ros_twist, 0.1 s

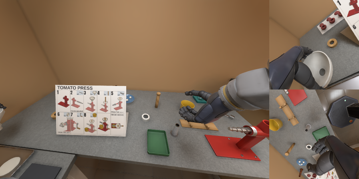R 401 -163 309, 87 36 -35, -32 -14 -94, 42, tips 15 18 124, 21 76 125, 4 75 126, -12 76 122, -28 78 109. L 325 722 198, 4 0 -100, -100 -4 -4, 96, tips 15 18 119, 21 -109 123, 4 -106 125, -13 -104 122, -28 -101 104. Base. Camera 121 11 528, 84 9 -54, 11 -99 0

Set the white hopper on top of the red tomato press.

right_twist: {linear: {x: 0.000, y: 0.000, z: 0.000}, angular: {x: 0.00, y: 0.00, z: 0.00}}
right_gripper: {position: 0.042}
right_thumb: {thumb_x: 0.000, thumb_y: 0.000, thumb_z: 0.000}
right_index: {index_x: 0.000, index_y: 0.000, index_z: 0.000}
right_middle: {middle_x: 0.000, middle_y: 0.000, middle_z: 0.000}
right_ring: {ring_x: 0.000, ring_y: 0.000, ring_z: 0.000}
right_little: {little_x: 0.000, little_y: 0.000, little_z: 0.000}
left_twist: {linear: {x: 0.000, y: 0.000, z: 0.000}, angular: {x: 0.00, y: 0.00, z: 0.00}}
left_gripper: {position: 0.095}
left_thumb: {thumb_x: 0.000, thumb_y: 0.000, thumb_z: 0.000}
left_index: {index_x: 0.000, index_y: 0.000, index_z: 0.000}
left_middle: {middle_x: 0.000, middle_y: 0.000, middle_z: 0.000}
left_ring: {ring_x: 0.000, ring_y: 0.000, ring_z: 0.000}
left_little: {little_x: 0.000, little_y: 0.000, little_z: 0.000}
cmd_vel: {linear: {x: 0.000, y: 0.000}, angular: {z: 0.00}}
